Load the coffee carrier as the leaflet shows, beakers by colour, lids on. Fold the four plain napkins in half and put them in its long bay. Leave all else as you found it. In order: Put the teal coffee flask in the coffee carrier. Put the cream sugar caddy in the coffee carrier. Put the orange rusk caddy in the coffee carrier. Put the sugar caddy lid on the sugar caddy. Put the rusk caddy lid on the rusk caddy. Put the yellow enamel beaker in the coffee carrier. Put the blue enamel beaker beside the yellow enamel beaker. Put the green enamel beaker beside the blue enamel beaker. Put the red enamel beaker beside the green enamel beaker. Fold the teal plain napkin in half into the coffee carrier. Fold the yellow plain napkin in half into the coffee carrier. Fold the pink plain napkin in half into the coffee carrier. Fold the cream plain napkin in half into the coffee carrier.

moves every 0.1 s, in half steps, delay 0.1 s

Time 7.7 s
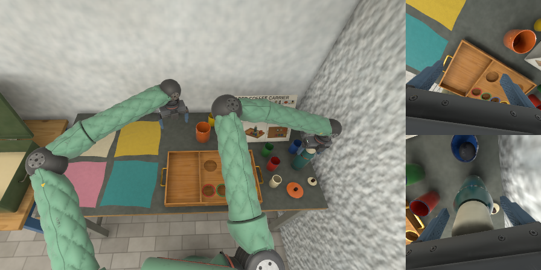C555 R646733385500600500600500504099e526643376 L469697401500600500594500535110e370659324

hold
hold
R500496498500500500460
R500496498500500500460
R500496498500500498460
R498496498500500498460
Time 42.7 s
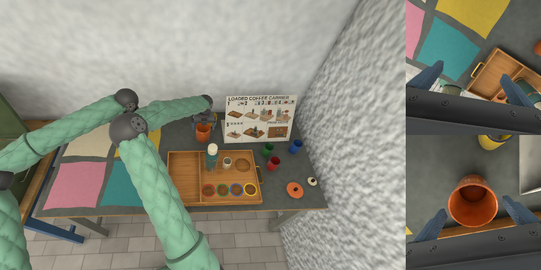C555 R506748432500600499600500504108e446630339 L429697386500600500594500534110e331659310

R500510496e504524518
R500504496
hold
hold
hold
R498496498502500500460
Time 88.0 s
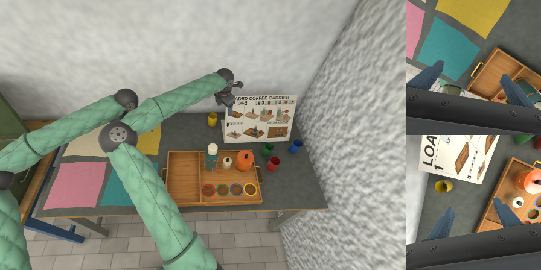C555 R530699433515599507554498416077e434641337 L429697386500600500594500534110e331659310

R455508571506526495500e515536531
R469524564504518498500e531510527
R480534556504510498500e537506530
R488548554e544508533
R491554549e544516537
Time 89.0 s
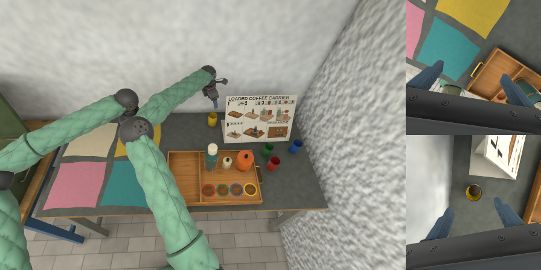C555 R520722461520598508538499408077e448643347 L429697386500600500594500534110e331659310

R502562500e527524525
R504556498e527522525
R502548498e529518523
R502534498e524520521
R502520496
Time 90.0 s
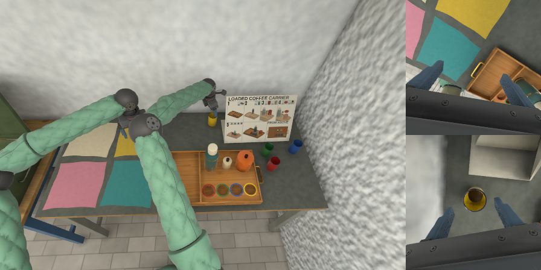C555 R521739462520598508538500408077e453644350 L429697386500600500594500534110e331659310

R502508498
R504518496
R506524495e520522520
R506530495e524522521
R506532497e523528524
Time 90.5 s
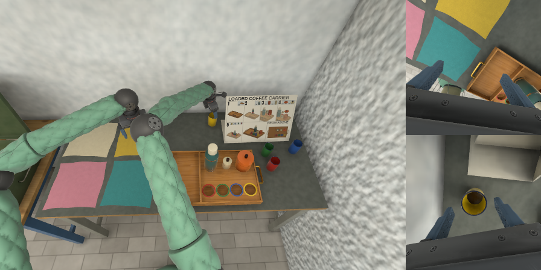C555 R522745462520598508538500408077e455644352 L429697386500600500594500534110e331659310

R502536498500500502500e520532522
R500532498e518532522
R500532496e514534521
R498530496e516532520
R500522498e518528518
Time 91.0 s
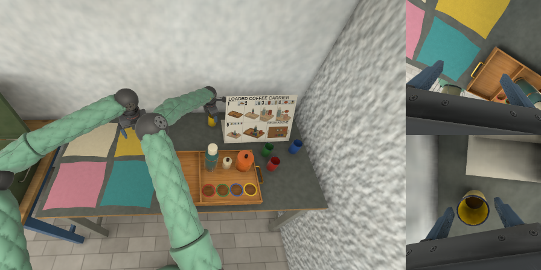C555 R522754462519598508539500408077e458647354 L429697386500600500594500534110e331659310

R500512498e514528517
R500502496e507526513
Re505526513
hold
hold
R500496498500500500460
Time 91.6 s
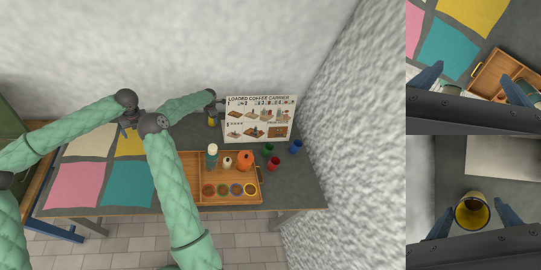C555 R522757462519598508538500408077e459647354 L429697386500600500594500534110e331659310

R500496498500500500460
R500496498500500500460
R498496498502500500460
R498496498502500500490
R498496498500500500490
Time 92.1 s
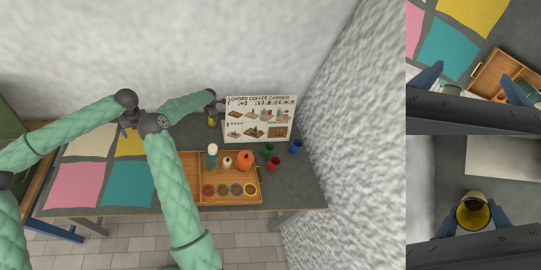C555 R522757462519598508538500408055e459647354 L430697386500600500594500534110e331659310

R500496496500500500490
hold
hold
R500496498
hold
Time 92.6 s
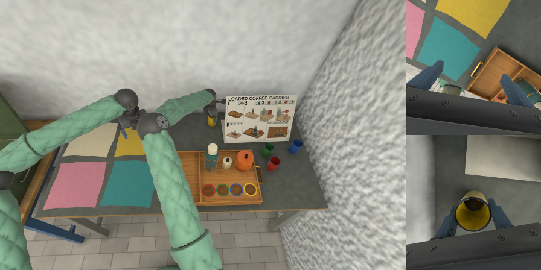C555 R522757462519598508539500408055e459647354 L429697386500600500594500534110e331659310

hold
R500488496
R497476494e492522505
R493456491e488512499
R491442487e481508494
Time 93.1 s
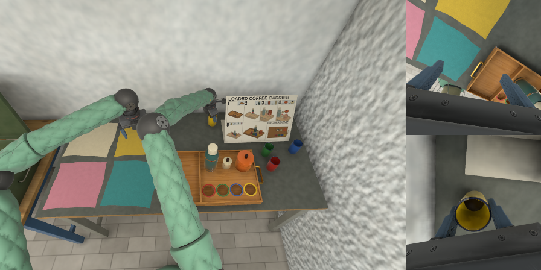C555 R522754462519598508538500408055e457646353 L430697386500600500594500534110e331659310

R490424483e481496490
R490416479e482486486
R491416471e486476481
R491420459e483470476
R496426440e478464468
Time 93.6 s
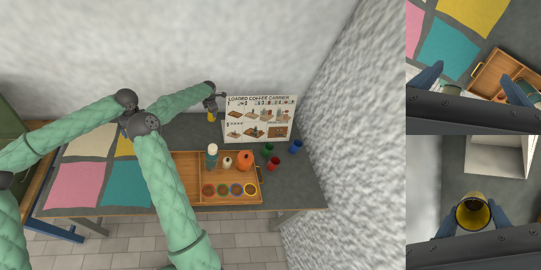C555 R520736456519598508539501408055e451636345 L429697386500600500594500534110e331659310

R496428428e474460463
R499430418e471458457
R499432414e473460455
R500434411e473462453
R503438413e481460454
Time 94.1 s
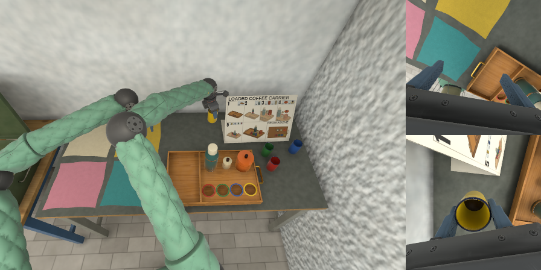C555 R520719437519598509539501408055e443620330 L429697386500600500594500534110e331659310

R515446416e511438453
R527456419e532430458
R545468419e535446470
R560480421e527466485
R570492426e528478497
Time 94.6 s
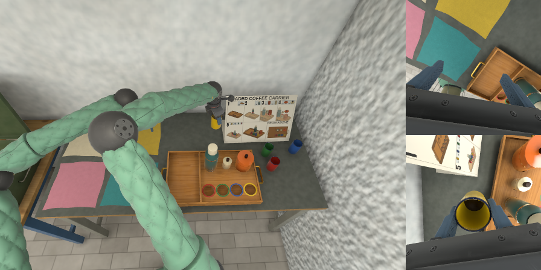C555 R527708417519598509539501408055e448603316 L430697386500600500594500534110e331659310

R573494430e532480501
R575498428e536480502
R578496423e538478500
R572496420e538478498
R566498418e534480496
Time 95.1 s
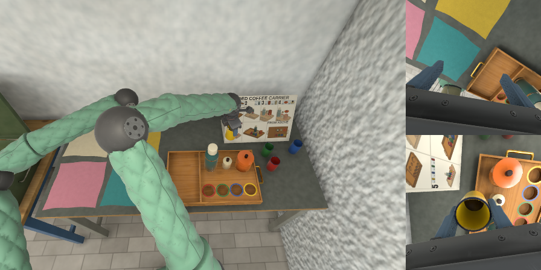C555 R546708398518598508539501408055e459593312 L429697386500600500594500534110e331659310

R557500413e531480491
R548504408e527480489
R540508405e525480485
R537508399e520482484
R535510398e513488489
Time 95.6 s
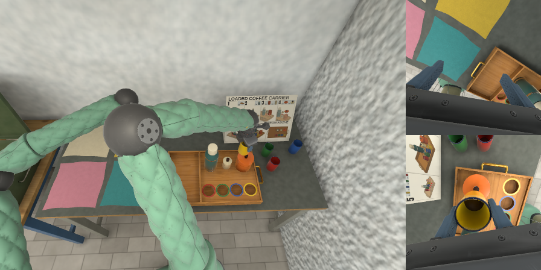C555 R559710376519598508539501408055e467584304 L429697386500600500594500534110e331659310

R535510398e517488488
R534514406e510496501
R531520412e507504511
R524532429e516504520
R516544446e535502522
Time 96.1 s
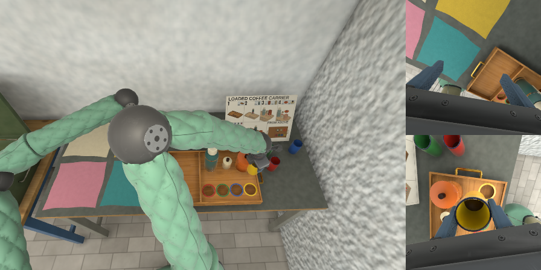C555 R568715352518598508539501408055e473580301 L430697386500600500594500534110e331659310

R510560465e548504533
R504570477e557510544
R500576486e564514549
R499574490e567516547
R499568492e567518545
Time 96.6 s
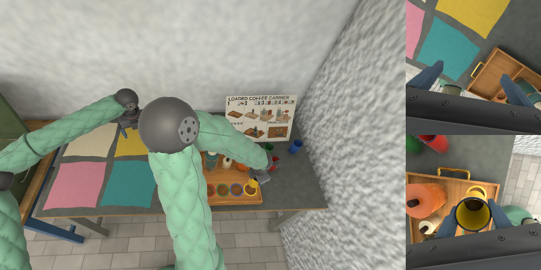C555 R570733345519598508538500408055e491580308 L430697386500600500594500534110e331659310

R497556492e561518540
R497544494e550518537
R500532496e538518532
R500520498e521516528
R498512498e509516523
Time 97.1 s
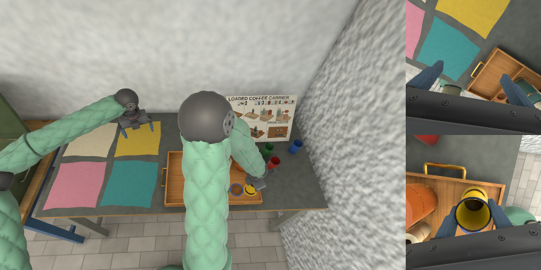C555 R570746344519598508538500408055e505582313 L430697386500600500594500534110e330659310

Re496514521
hold
hold
hold
hold
R502498498
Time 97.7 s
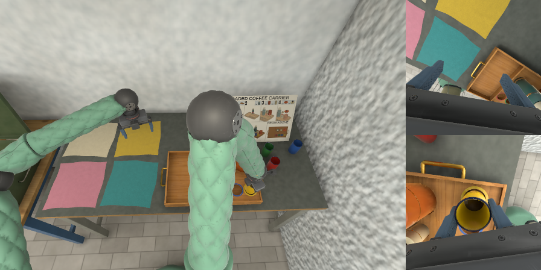C555 R570747345519598508538500408055e507582313 L429697386500600500594500534110e330659310

R502500496
R502504496
R502506498
R502506498
R500506496
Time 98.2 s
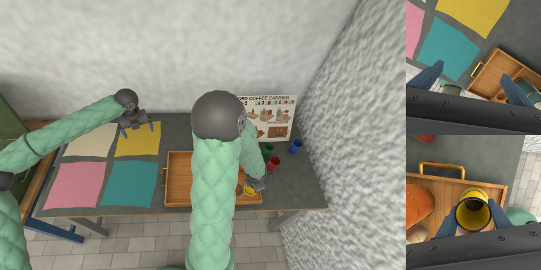C555 R571749345519598508538500408055e510582314 L430697386500600500594500534110e330659310

R498508496
R498508496
R500506498
R500506498
R500508498
